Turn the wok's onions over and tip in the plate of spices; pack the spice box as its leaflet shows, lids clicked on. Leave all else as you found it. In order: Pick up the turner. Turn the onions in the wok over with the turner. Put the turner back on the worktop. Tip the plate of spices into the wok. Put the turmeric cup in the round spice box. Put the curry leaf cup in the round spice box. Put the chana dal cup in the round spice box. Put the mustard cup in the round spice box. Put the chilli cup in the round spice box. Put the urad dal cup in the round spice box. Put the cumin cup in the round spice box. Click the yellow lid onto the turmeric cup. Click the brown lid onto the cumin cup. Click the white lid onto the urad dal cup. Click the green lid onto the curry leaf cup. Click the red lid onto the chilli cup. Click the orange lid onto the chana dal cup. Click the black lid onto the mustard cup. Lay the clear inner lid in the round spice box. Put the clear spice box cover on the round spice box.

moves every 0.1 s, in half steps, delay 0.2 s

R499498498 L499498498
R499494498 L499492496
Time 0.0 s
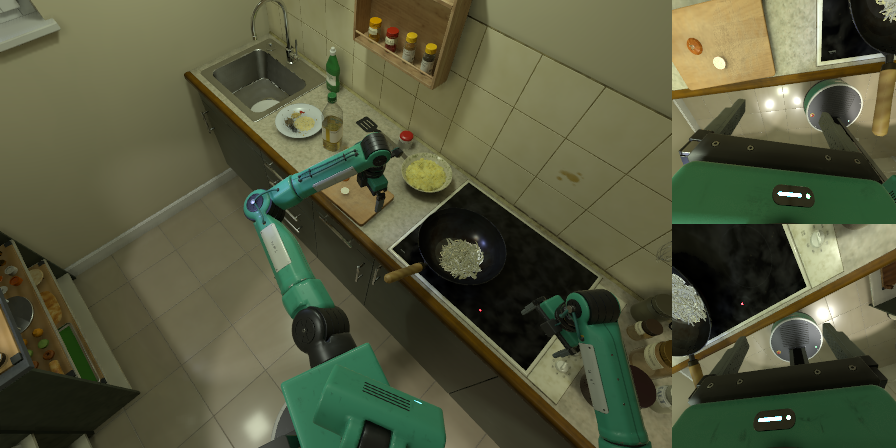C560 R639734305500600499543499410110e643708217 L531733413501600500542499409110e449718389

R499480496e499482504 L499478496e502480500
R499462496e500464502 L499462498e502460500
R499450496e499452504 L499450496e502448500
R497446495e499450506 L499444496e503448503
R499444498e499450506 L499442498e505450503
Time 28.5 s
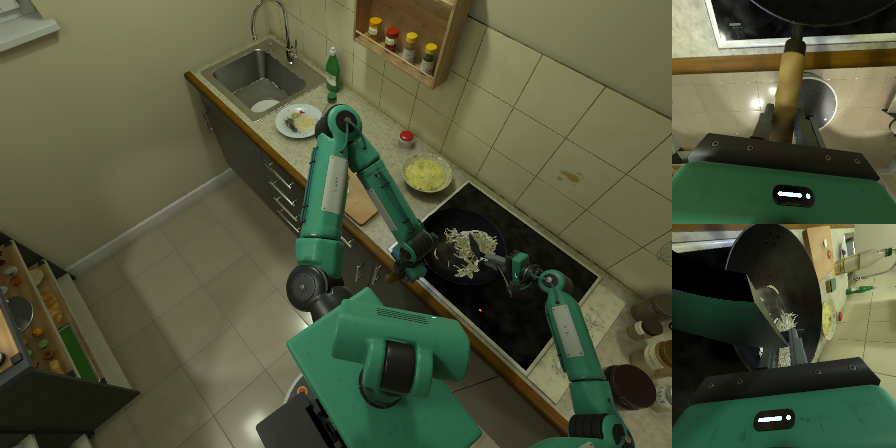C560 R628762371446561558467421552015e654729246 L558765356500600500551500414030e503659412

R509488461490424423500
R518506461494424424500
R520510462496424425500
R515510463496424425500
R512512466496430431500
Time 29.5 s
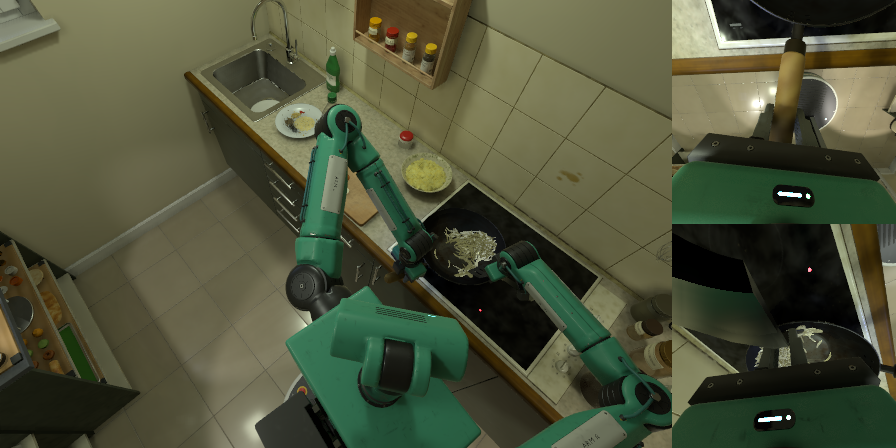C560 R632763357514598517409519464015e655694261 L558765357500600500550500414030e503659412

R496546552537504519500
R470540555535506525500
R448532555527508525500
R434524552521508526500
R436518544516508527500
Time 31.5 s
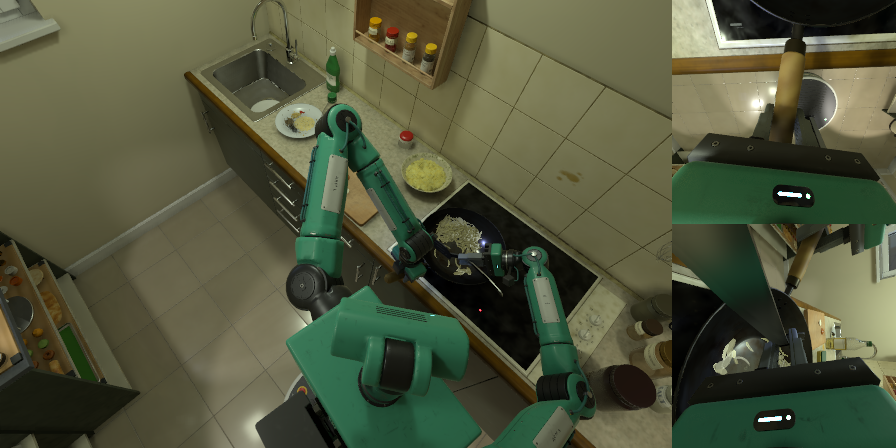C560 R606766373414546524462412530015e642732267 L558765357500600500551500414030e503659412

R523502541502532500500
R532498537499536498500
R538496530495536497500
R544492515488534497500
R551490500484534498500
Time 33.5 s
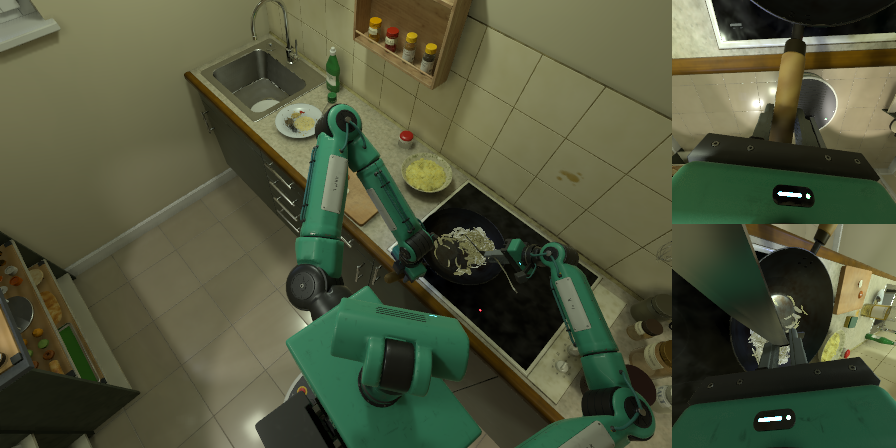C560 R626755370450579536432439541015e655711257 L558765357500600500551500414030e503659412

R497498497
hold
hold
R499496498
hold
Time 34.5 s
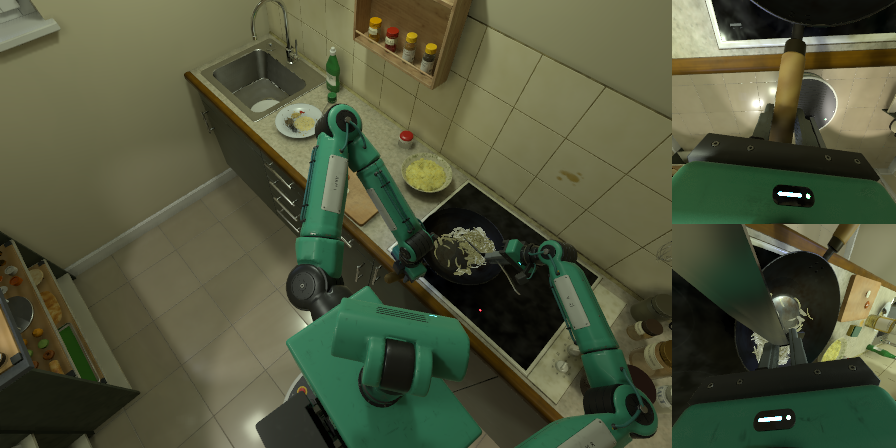C560 R626756369454583532424445535015e655709258 L558765357500600500551500414030e503659412

R519510455499430426500
R517512457498434430500
R511522472498452450500
R504534491498474475500
R505538512504490491500
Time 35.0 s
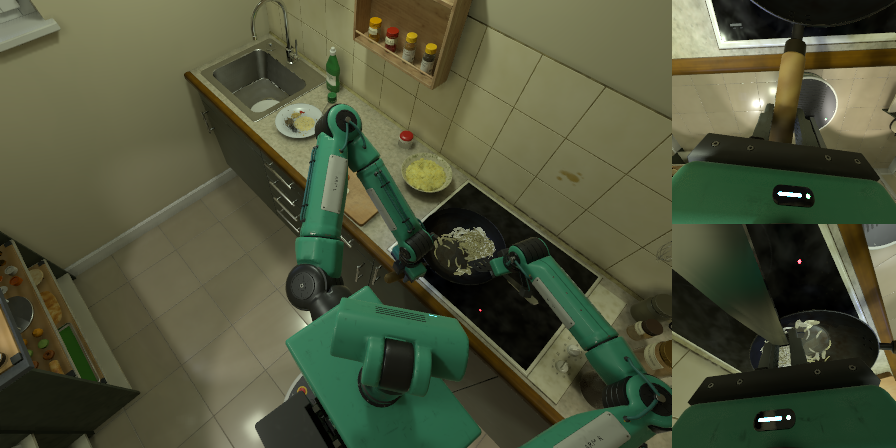C560 R632760357508598517406513470015e655692260 L558765357500600500551500414030e503659412

R510536527516498500500
R502538544528500511500
R489542555537500517500
R466540558534504523500
R442532552524506526500e486554515
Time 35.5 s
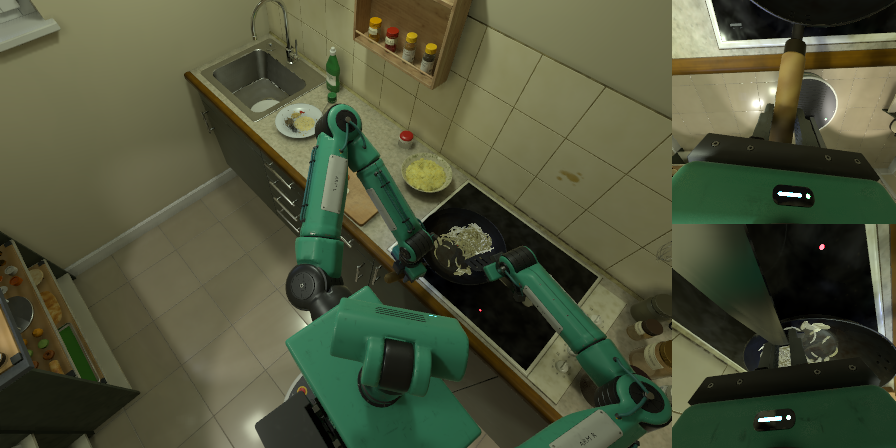C560 R633769363510596527409520465015e655698261 L558765357500600500551500414030e503659412

R431522545518508529500
R433514537513508532500
R442506525508508537500
R451492517505508538500
R466468504505504520500
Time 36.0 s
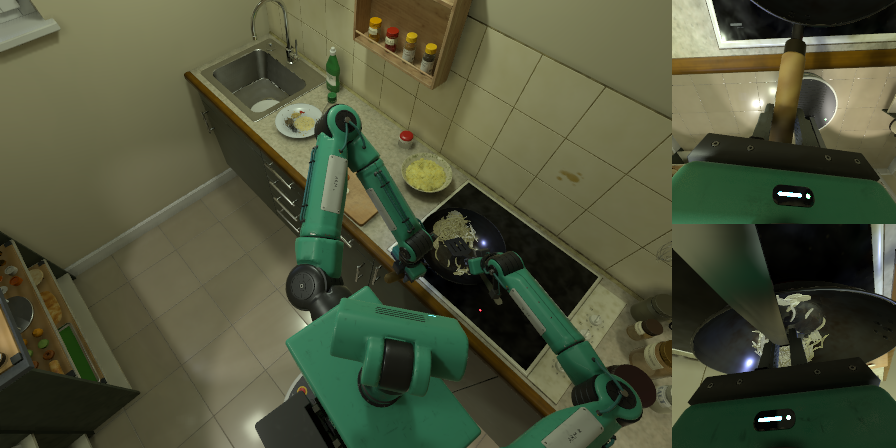C560 R618777378488587548403500475015e652712263 L558765357500600500551500414030e503659412

R477446492506500499500
R485438484489506522500
R490448475463514561500
R494458472449516582500
R494464474446518588500
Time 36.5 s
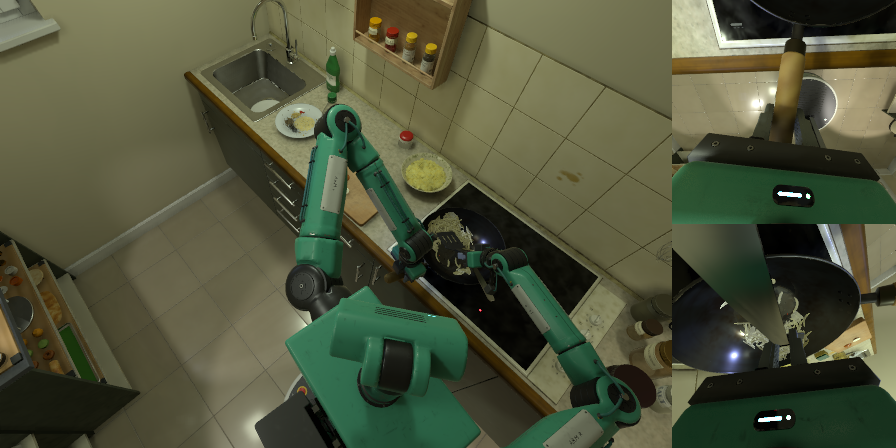C560 R611767377470584546405476482015e652714262 L558765357500600500551500414030e503659412

R492474475448518586500
R491488479455518577500
R482514489467518560500
R475536502478518542500
R482534522492520525500
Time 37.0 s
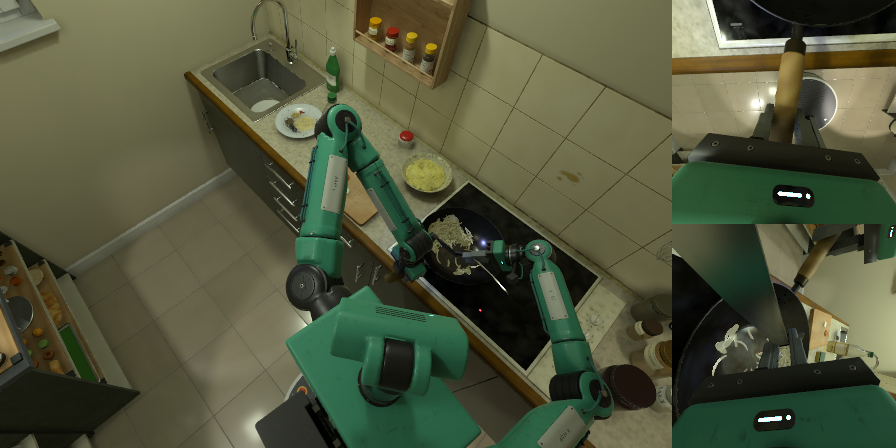C560 R609761372420556522448417522015e646724267 L558765357500600500551500414030e503659412

R501520539503524511500
R514508543505530503500
R526502539502534500500
R533498533499536498500
R539496528495538497500
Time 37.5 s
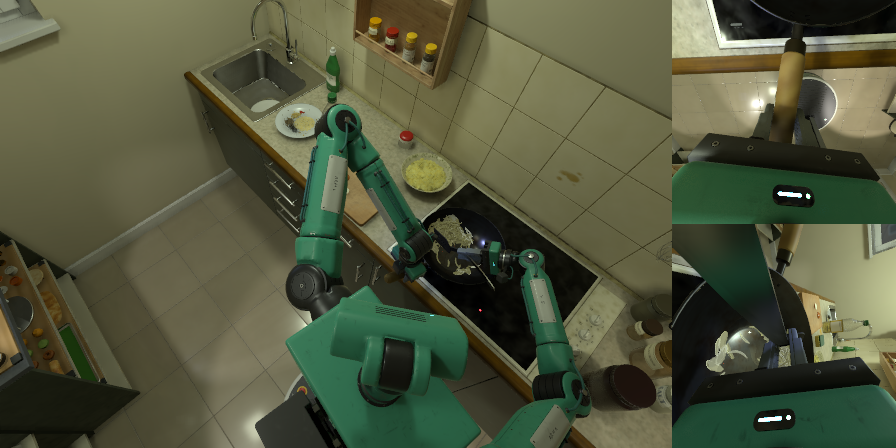C560 R608768380418543538469411534015e641734268 L558765357500600500551500414030e503659412

R546494515488536497500
R551490500484532496500
R553492476491524494500
R548494454498510489500
R532468444498482467500
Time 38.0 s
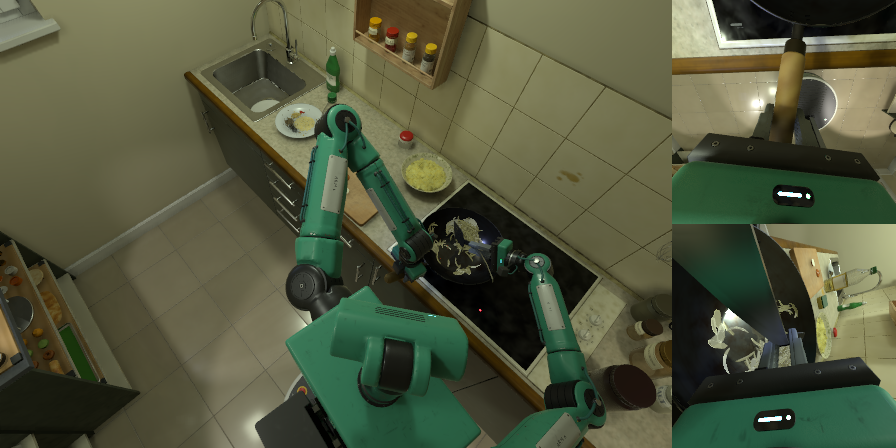C560 R618767386433549556479415549015e646731262 L558765357500600500551500414030e503659412

R511436445492454440500
R494426449494442424500
R483434451500440422500
R479446450508440426500
R481456450513442427500
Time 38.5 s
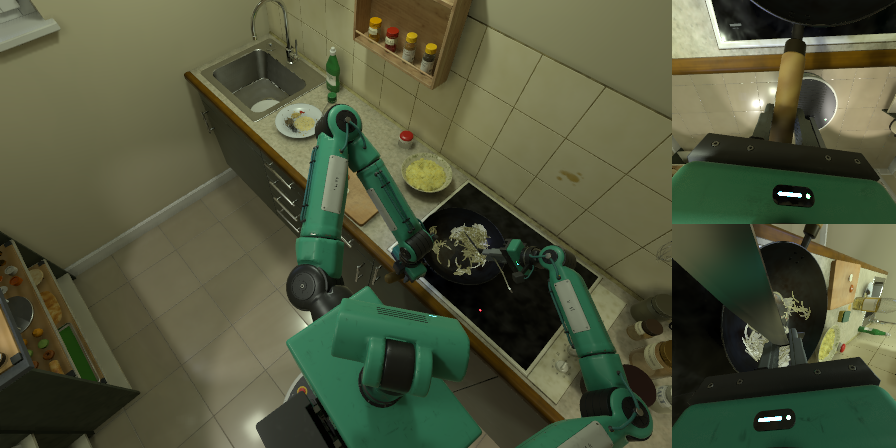C560 R624755372450577539432437538015e655712257 L558765357500600500551500414030e503659412

R483462453516444432500
R486464457515450440500
R489474469511462455500
R493482480507476471500
R497490489503488486500
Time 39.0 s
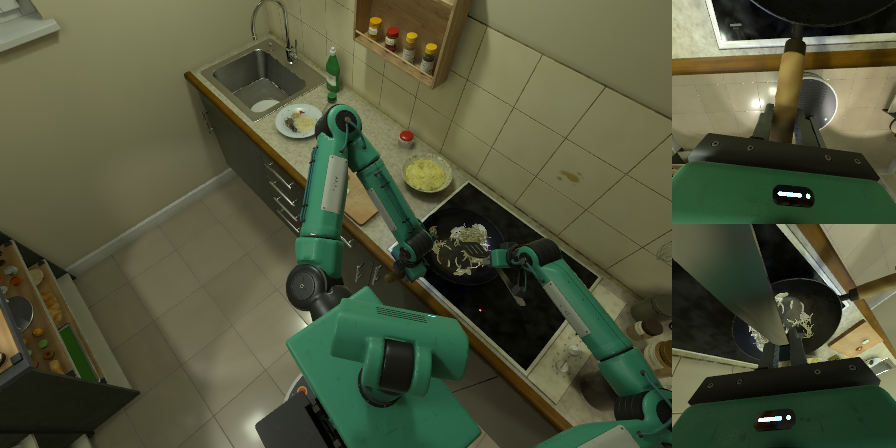C560 R620745360487593534401490489015e658690254 L558765357500600500551500414030e503659412

hold
R497498497500500500500
R497498497
hold
hold
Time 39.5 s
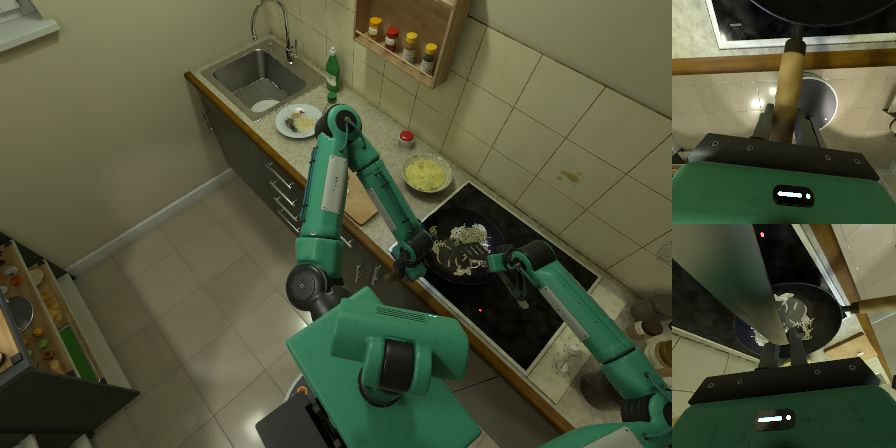C560 R620743359493593535402500481015e658686253 L558765357500600500551500414030e503659412

hold
hold
hold
L497500495
hold
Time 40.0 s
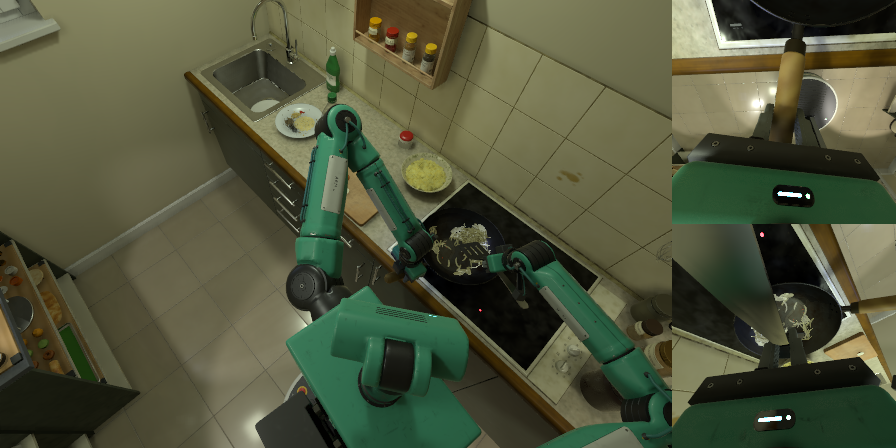C560 R620743359493593535402500481015e658686253 L558765357500600500551500414030e503659412

hold
hold
hold
hold
hold
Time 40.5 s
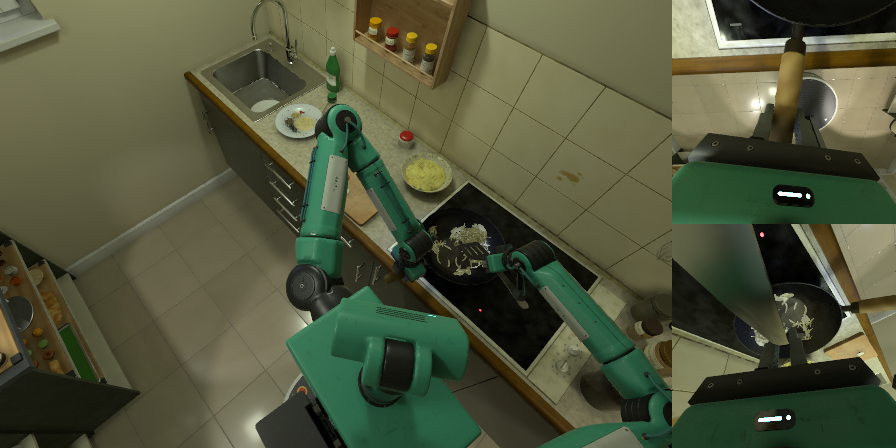C560 R620744359493593535402500481015e658686253 L558765357500600500551500414030e503659412

hold
hold
hold
hold
hold
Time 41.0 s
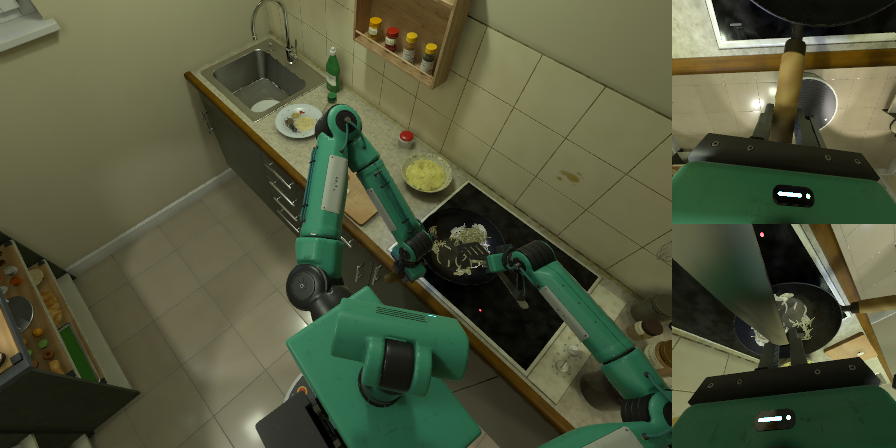C560 R620744359493593535402500481015e658686253 L558765357500600500551500414030e503659412

hold
hold
hold
hold
hold
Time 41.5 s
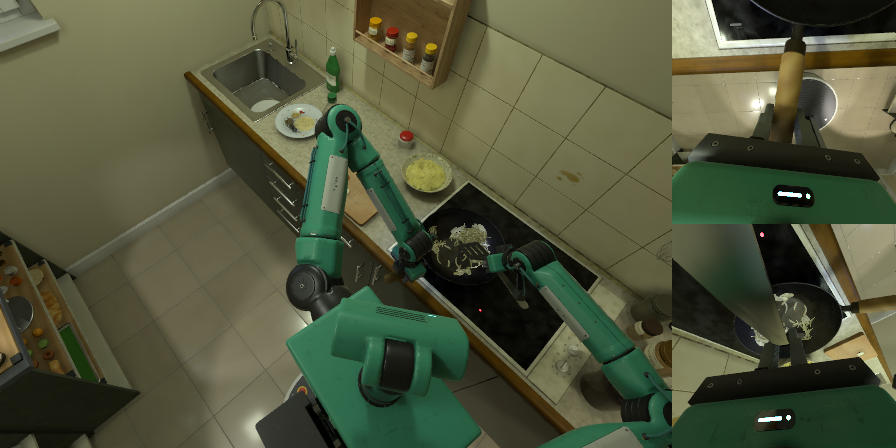C560 R620744359493593535402500481015e658686253 L558765357500600500551500414030e503659412

R514498493504500501500 L499498496500500500540
R531498491508502500500 L499496496500500500540
R559500485512504501500 L499486496500500500534
R583502481517506504500 L500472498
R595502480521506505500 L500450498
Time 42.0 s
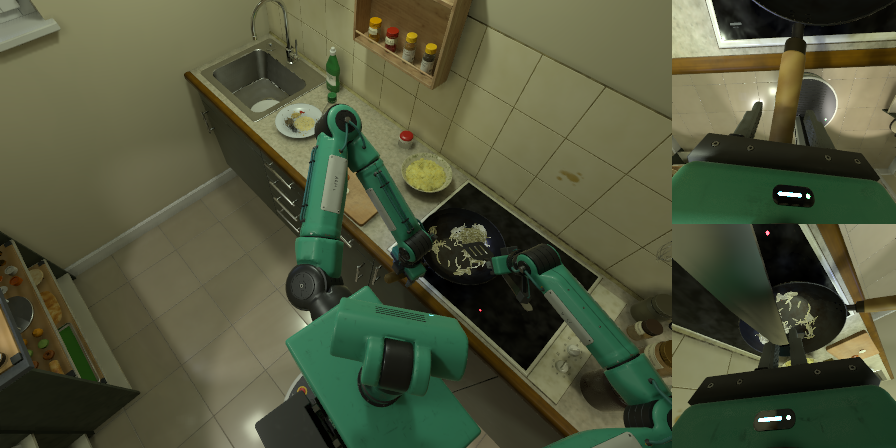C560 R623744358493592538402500482015e659687250 L558765357500600500551500414062e503659412

R600500479522506503500e515526430 L499430496e465472492
R600500479522506501500e512524435 L499418496e457470492
R598500478522506501500 L498414500
R598502478522506501500 L498414500
R602500479522506501500 L499422498
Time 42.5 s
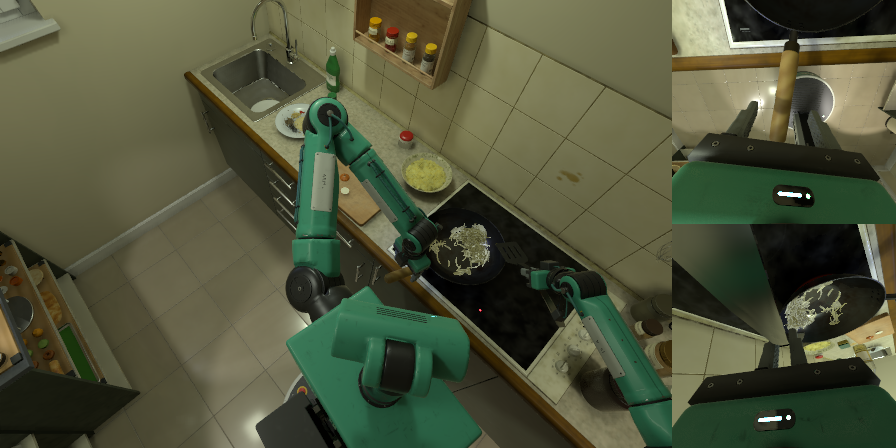C560 R650745353492583556401500487015e664694232 L558748356501600500551500414074e495652410

R602500479522506501500 L499444498
R600500479520506501500 L500464498
R596500478520506501500 L498482500
R589500480520506501500 L498494500
R567500485516506502500
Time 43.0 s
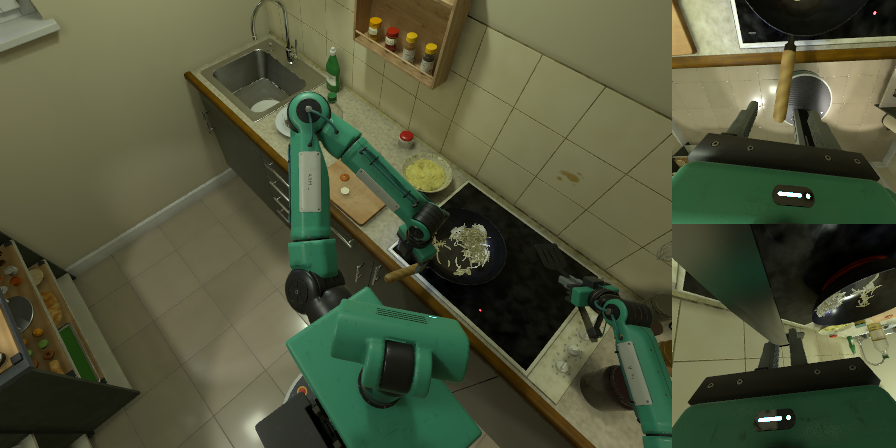C560 R677745348494570571400500492015e664703218 L558732356500600500551500414074e486645407

R539498491510504500500
R518496494
hold
hold
hold
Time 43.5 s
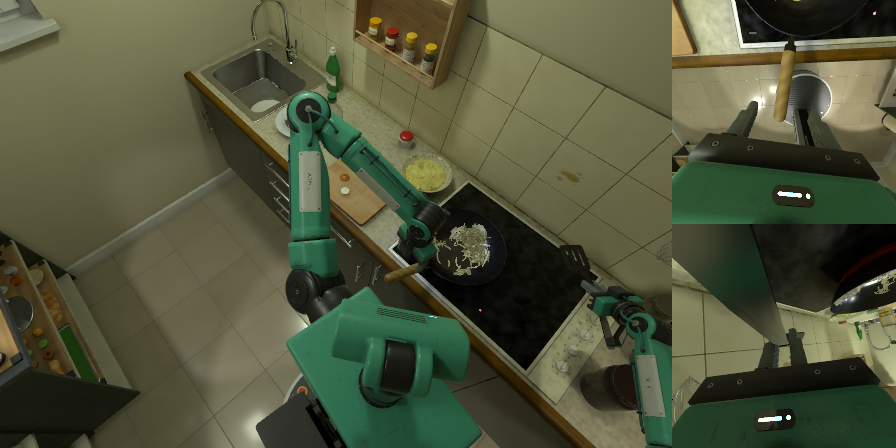C560 R691746345496562578400500495015e663710213 L558732356500600500551500414074e486645406

hold
L499498498
Le505508505 B501502501
B503507506
B505516513
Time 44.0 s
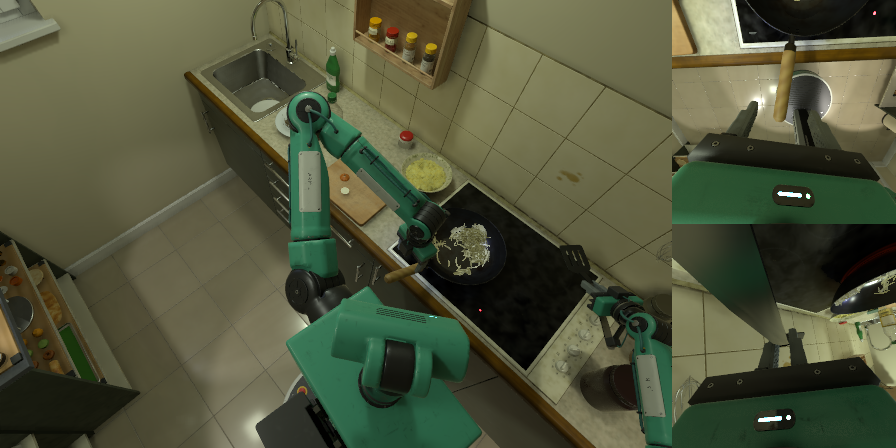C560 R691746345496562578400500495015e663710213 L558732356500600500551500414074e486645406

B508525520
R492498508 B511533527
B513540534
B515546539
B517552543
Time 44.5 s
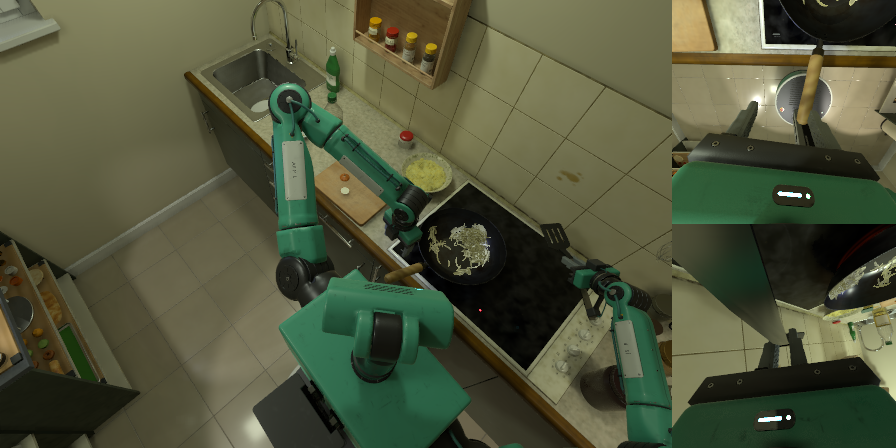C560 R680746370491562578401500488015e662710233 L547732371500600500557500418074e474646415

B519558547
B519562551
B520565554
B520567556
B521567556
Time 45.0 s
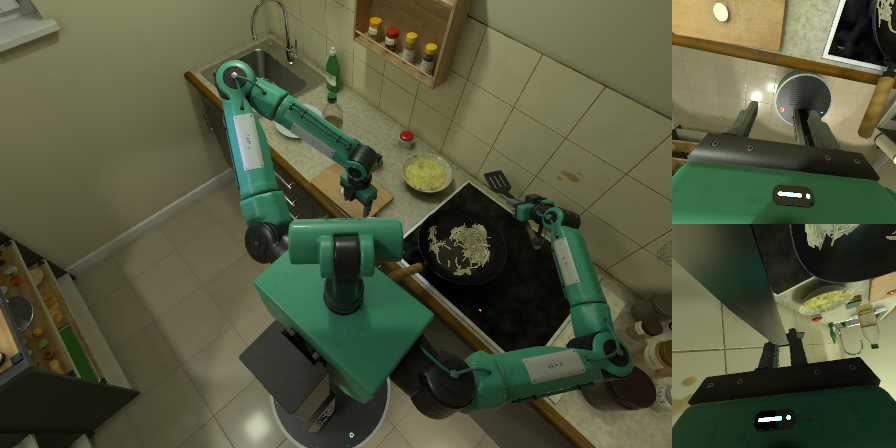C560 R647746427477562575404500471015e654710286 L516732405500600500570500429074e438646435

B521567556
B520566555
B519563552
B519559549
B518555545
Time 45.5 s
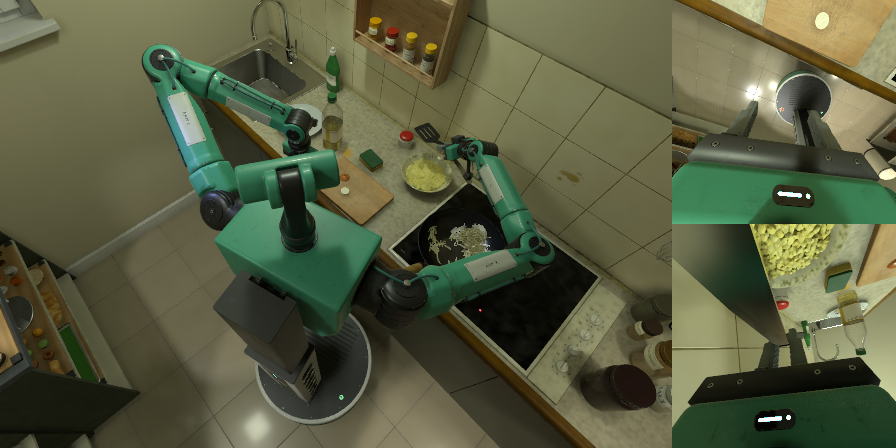C560 R595746486462562569412500452015e631709349 L471732438500600500583500445074e388646450

B515549541
B513542535
B512535529
B510527523
B507519516
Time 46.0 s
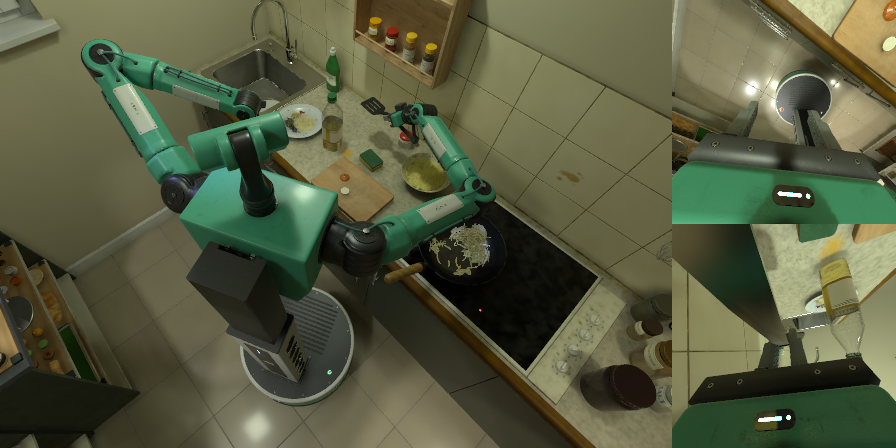C560 R549746522452562562421500439015e604709395 L434732455501600500591500458074e349646455

B503510509
hold
hold
hold
hold
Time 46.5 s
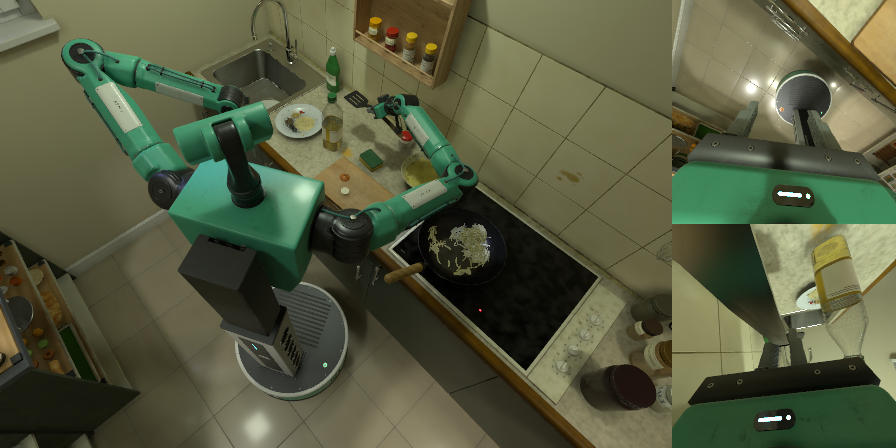C560 R536746530450562560423500436015e594709408 L424732459500600500593500462074e336646455

hold
hold
hold
hold
hold
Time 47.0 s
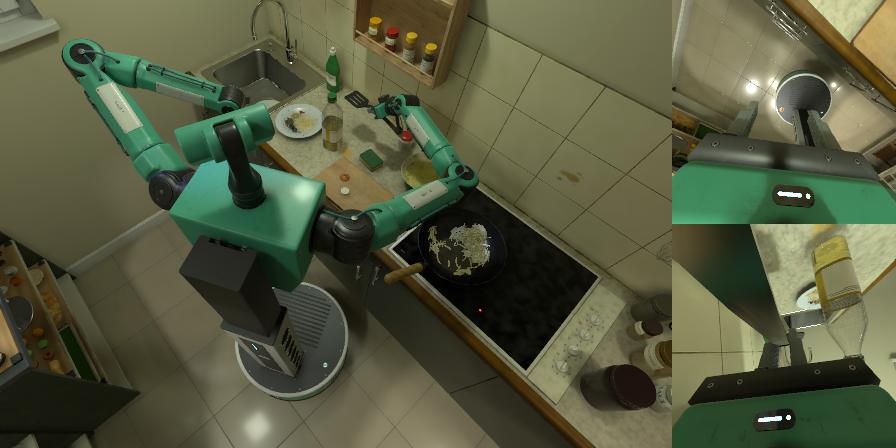C560 R536746530450562560423500436015e594710408 L424732459500600500593500462074e336646455

hold
hold
hold
hold
hold
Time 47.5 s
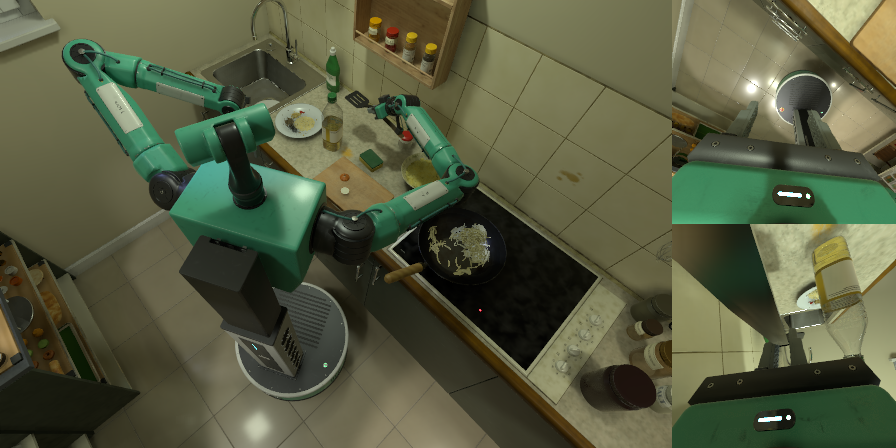C560 R536746530450562560423500436015e594709408 L424732458500600500593500462074e336646455

hold
hold
R499496498
hold
hold
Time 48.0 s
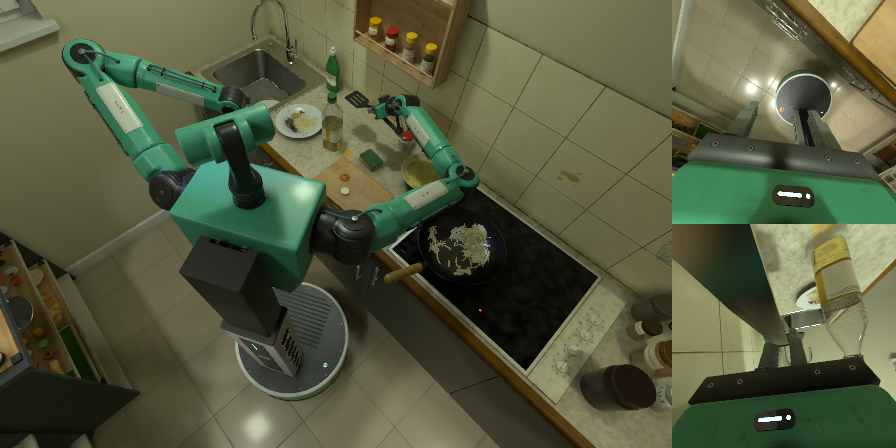C560 R536746530450562560423500436015e594710408 L424732458500600500593500462074e336646455

R499498498
hold
R500506502 L492504500500496498476
R500518508 L480512505499488496500
R497538522 L459528515496472491500
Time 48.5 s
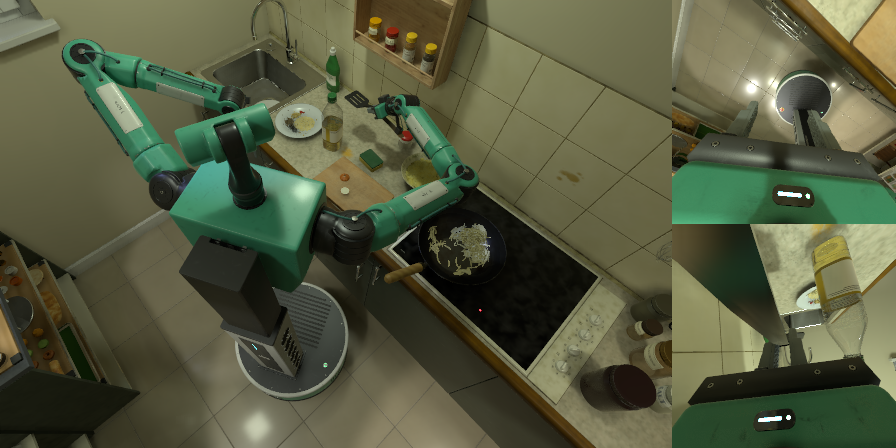C560 R536746530450562560423500436015e594709408 L424732458500600500593500462074e336646455

R495562538500502500500 L436546526494456484500
R495578546 L416560533493444478500
R497582549 L407566537492438475500e383644406
R498582543502502500500 L407566537494438476500e399658391
R501582531506502501500 L409568538495436476500e422662378
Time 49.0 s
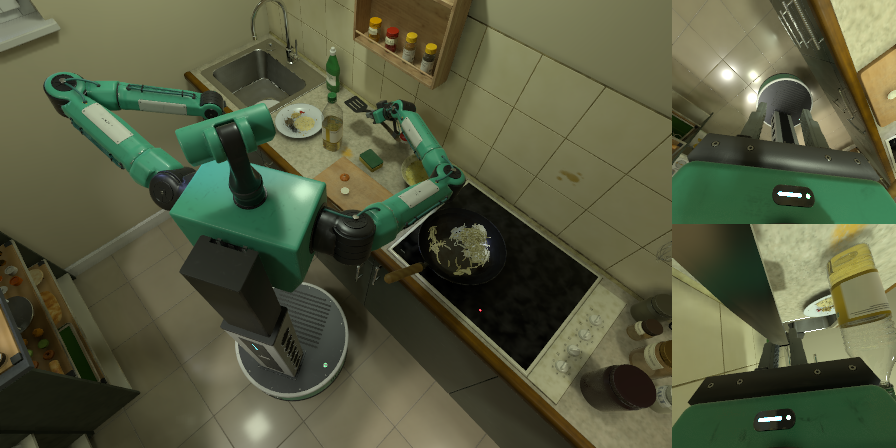C560 R536761539450562560423499436015e588717415 L409744465514599498599485498050e317663444

R504580517509502504500 L408566540499436477500e447662370
R505576505510502509500 L409566544501436478500e470650369
R505564497510502509500 L405566545505436479500e493630375
R503548497 L406564547510436478500e507608384
R505536497 L405570543508436477500
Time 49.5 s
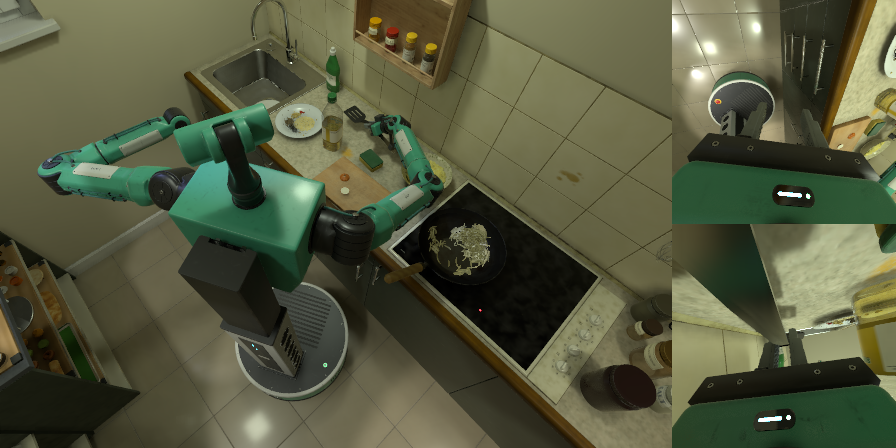C560 R536783545447556564423499437015e576732419 L383762477535593510577465553050e297707410

R507530496495500495500 L411578536506436477500
R518524494484500488500 L430592518501440478500
R533512491472500479500 L456606494494446476500e530558435
R543504492467500474500 L485612470487458476500
R541500491473500477500 L510610451483470477500
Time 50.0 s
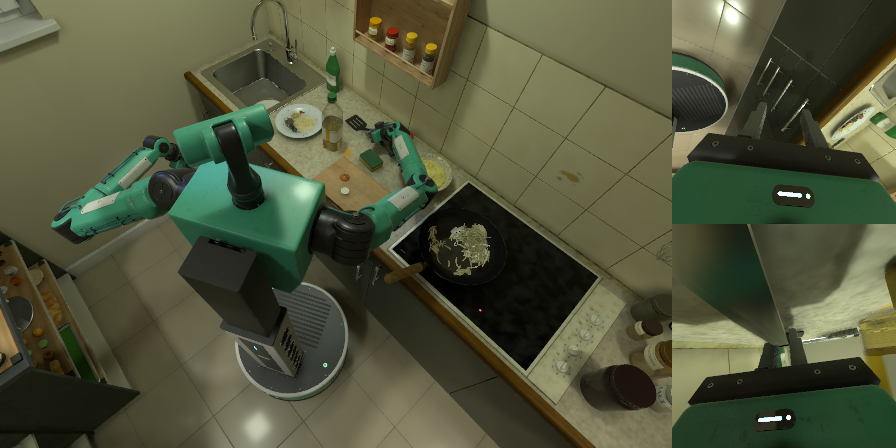C560 R538792545451563560422500437015e572736420 L361785486542584535527452583050e302733382

R529500492481500485500 L524608442481476477500
R514498495492500492500 L529606439479480476500
L530606437479482476500
R501498496 L530606437479482476500
L532606438481480475500
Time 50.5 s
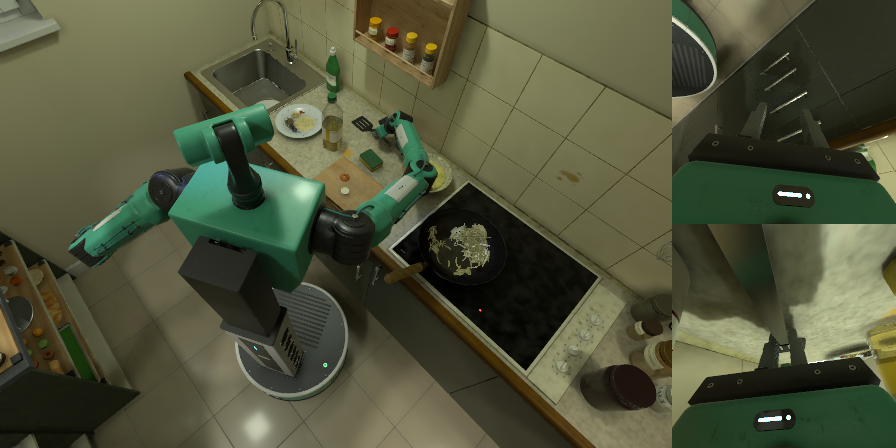C560 R546793544461578548422500437015e571726427 L365815472551579532494466594050e312746368

L532604438484480473500
L532604438484482473500
L531604442484482473500
L533604442486482474500
L541602442487484476500
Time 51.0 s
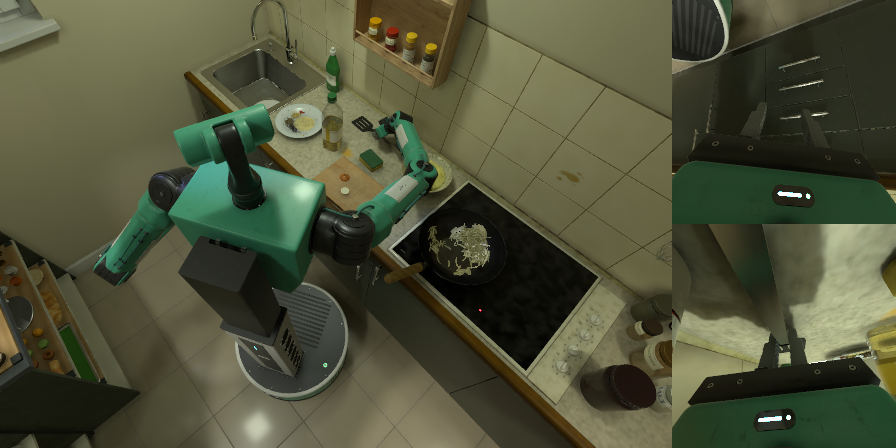C560 R546793544461578548422500437015e571726427 L372845456564570530471486595050e326760359

L553598443490486481500
L565594446493490486500
L574586450496494493500
L583580454497498497500
L589578454
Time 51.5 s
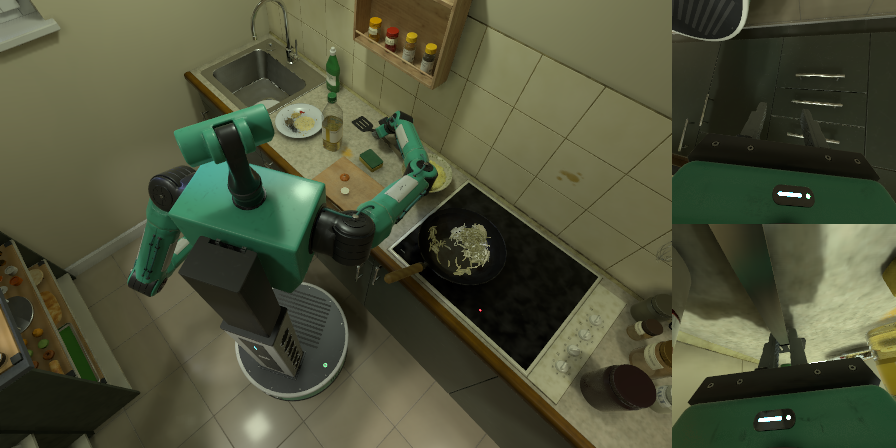C560 R546793544461578548422500437015e571726427 L386872441573560533458501591050e346775355

L593576455500500500500
L593574455
L591574456
L588574458
L586572459
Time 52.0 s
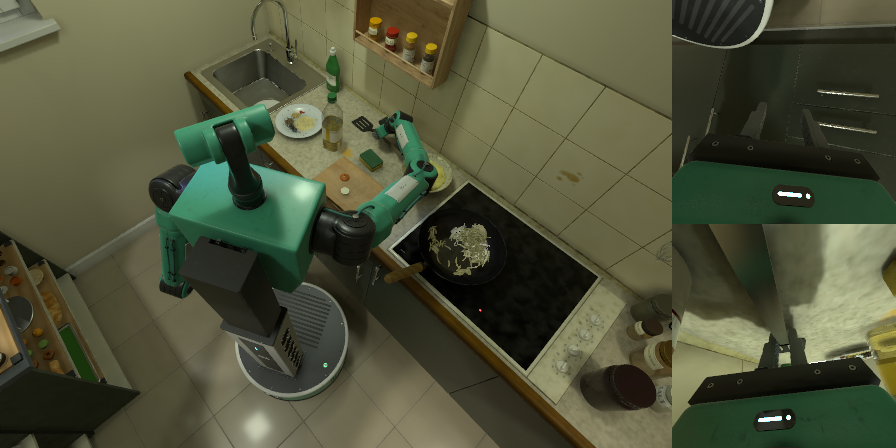C560 R546793544461578548422500437015e571726427 L410894428573560533458503591050e367784356

L572558464
L549540475
L526522486
hold
hold
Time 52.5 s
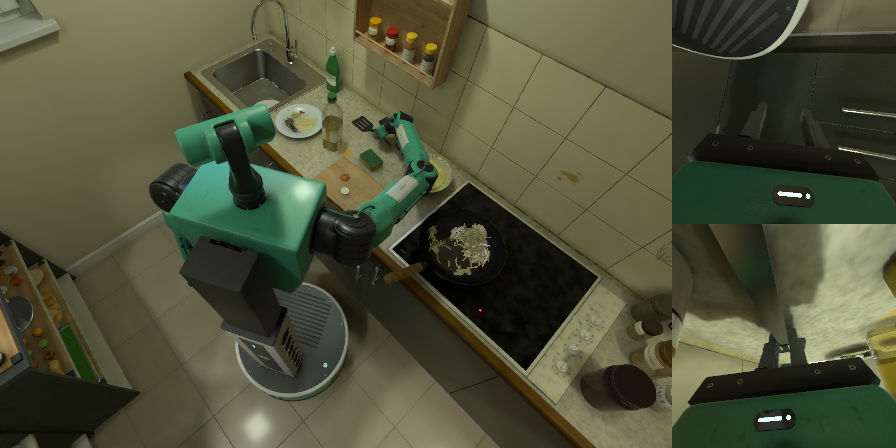C560 R546793544461578548422500437015e571726427 L428908420573560532458503590050e386790365

hold
hold
hold
hold
L496500501
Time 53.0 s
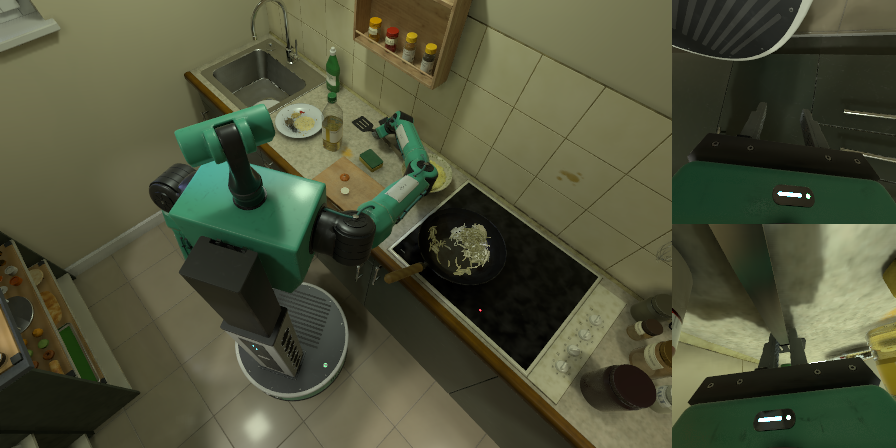C560 R546793544461578548422500437015e571726427 L429910419573561532458503591050e387791366

hold
L498500501
hold
hold
R499496498500500500519
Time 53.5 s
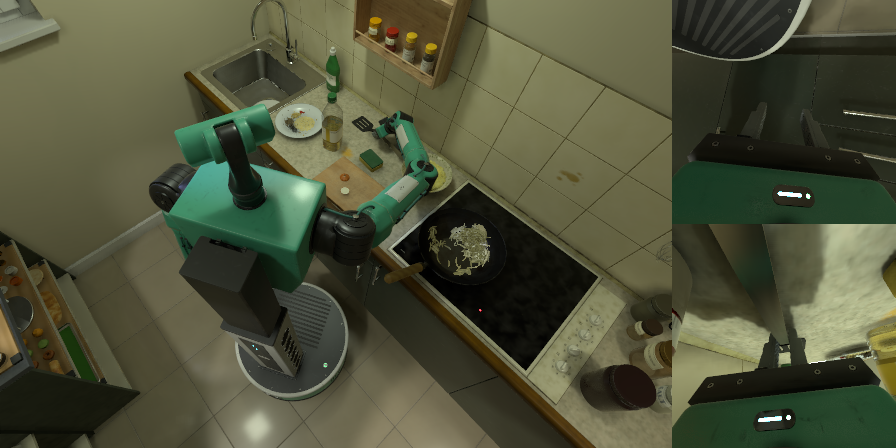C560 R546793544461578548422500437015e571726427 L429910420573561532458503591050e387791367

hold
hold
R499498498
hold
R499486498
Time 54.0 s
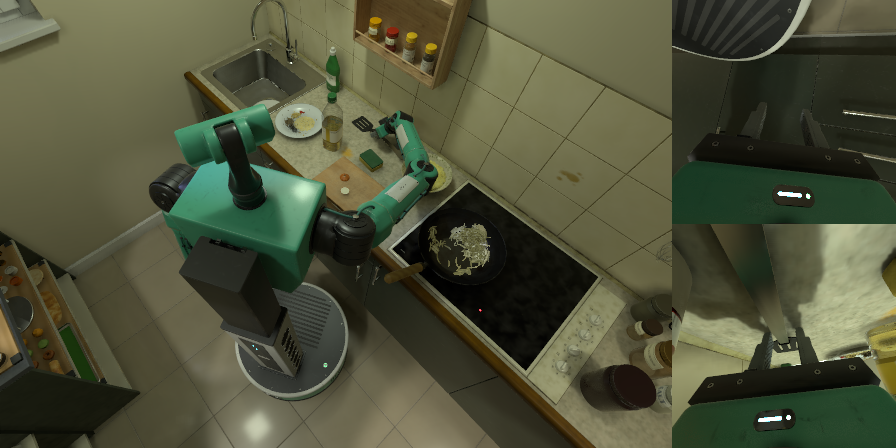C560 R546793544461578548422500437034e571726427 L429910420573561532458503591050e387791367

R499468496
R497442485
R495422468
R494416447
R495422429
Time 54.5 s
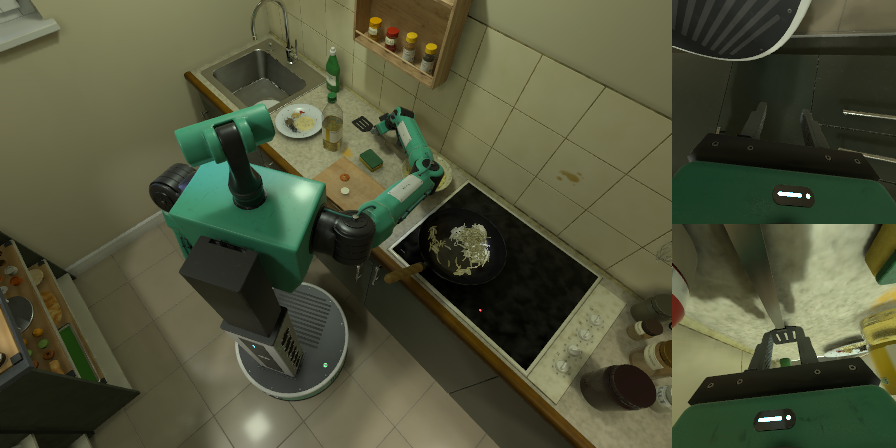C560 R546787543461578548422500437034e575723425 L429910420573561532458503591050e387791367

R494434414
R496444406
R497450403
R497450403e552466428
R495450402e546466429
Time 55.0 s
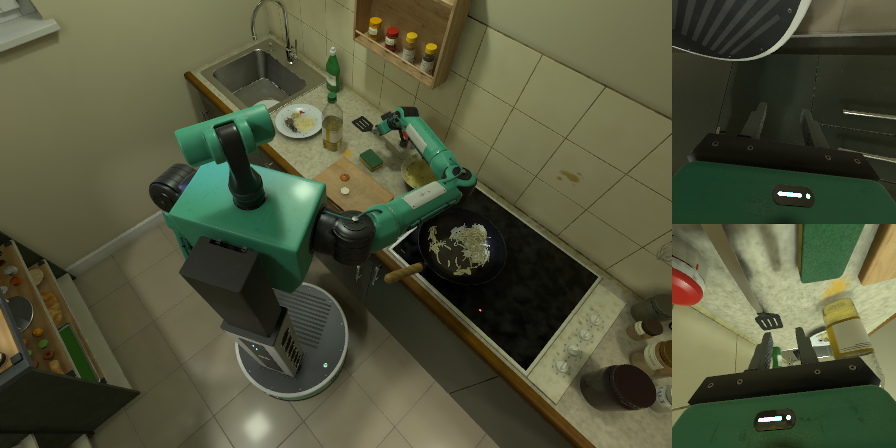C560 R545766521462578549422501437034e594712409 L429910419573561532458503591050e387791367

R495452400e540472427
R497452401e537474423
R497450403
R495450402
R495450402
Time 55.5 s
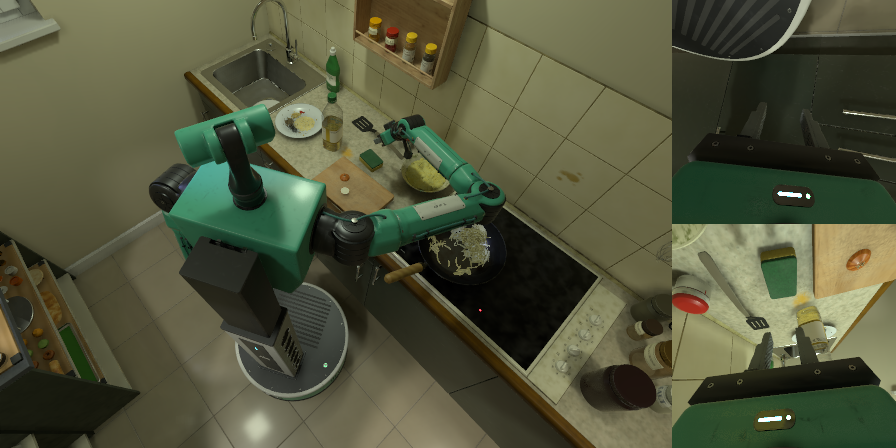C560 R545754495461578549422501437034e606703387 L429910420573561532458503591050e387791367

R497452403
R497452403
R495450402
R495450402
R496452404498498500500
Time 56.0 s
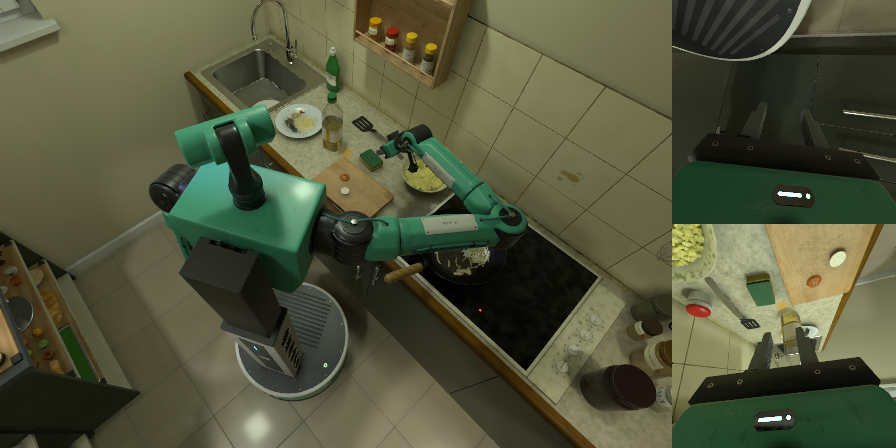C560 R544741469461578549422501437034e613698365 L429910419573561532458503591050e387791367

R495454408
R497464429
R497476452
R497486477
hold
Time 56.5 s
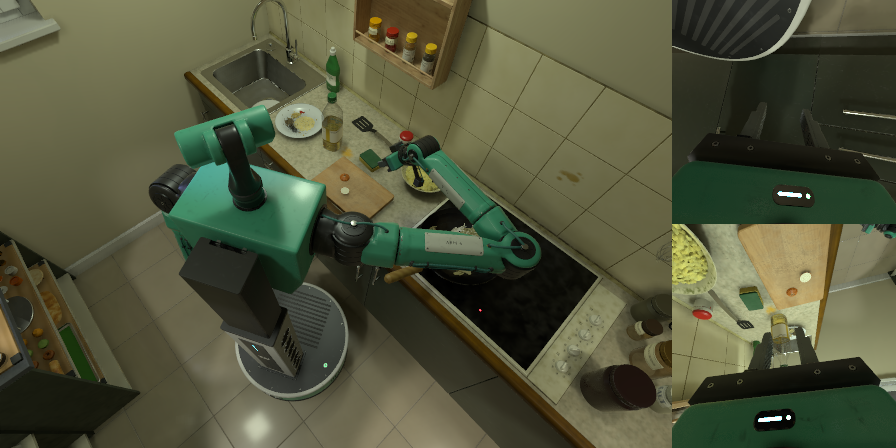C560 R544730447461578548422500437034e613694342 L429910419573561532458503591050e387791367

R496498499
hold
hold
hold
hold
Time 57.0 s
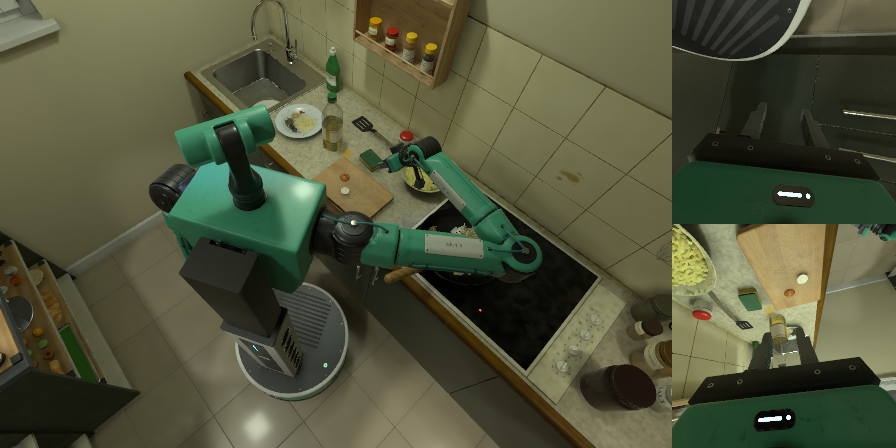C560 R544729445461579548422500437034e613693340 L429910420573561532458503591050e387791367

R496498499
hold
hold
hold
B499505500
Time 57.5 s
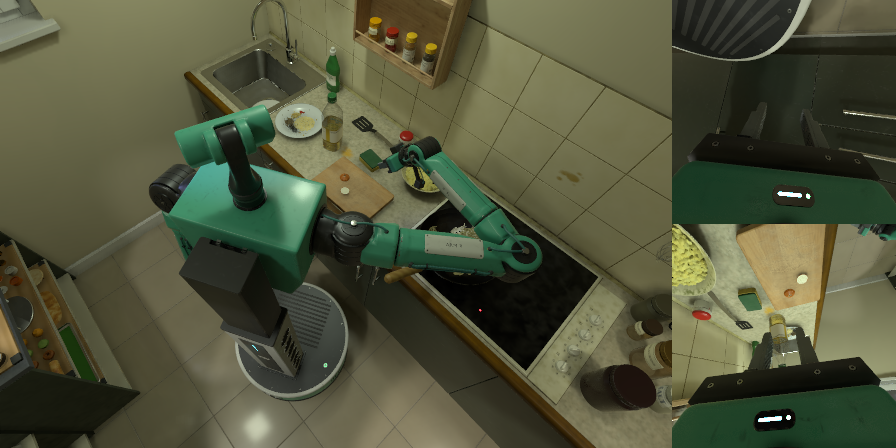C560 R544729445461579548423500437034e613693340 L429910419573561532458503591050e387791367

B497514500
R492496500 B495526500
B493538500
B490548501
B488555501
